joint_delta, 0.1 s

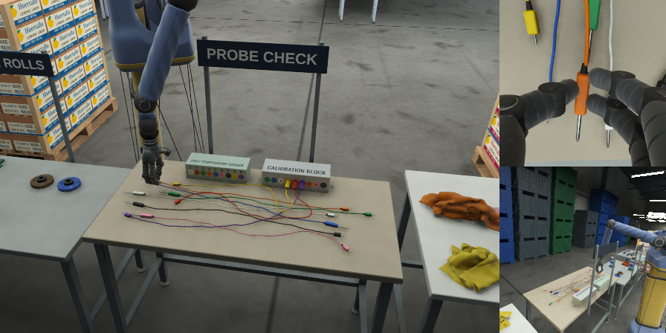R joints 2 108 -119 104 25 5 -155, -145 -853 67, -1 0 -100, -52 -85 1, 7, tips 0 -15 176, 15 15 178, -15 14 178. Torso joints 910. Base. Camera -155 -2469 1123, 22 81 -54, 97 -26 0

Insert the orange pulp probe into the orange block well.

R516538499480481556602493t500532483i500475488m500474487 B500500500
